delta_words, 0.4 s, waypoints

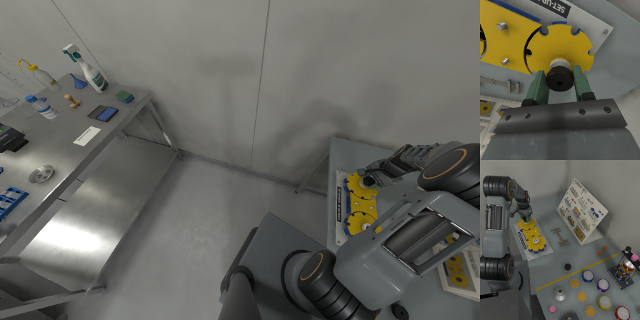R 561 638 280, -1 100 0, -24 0 97, 43. Base. Camera 1600, 0 86 52, 100 0 0

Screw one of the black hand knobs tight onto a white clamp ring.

R down 5 cw 6 close 13 B500500500
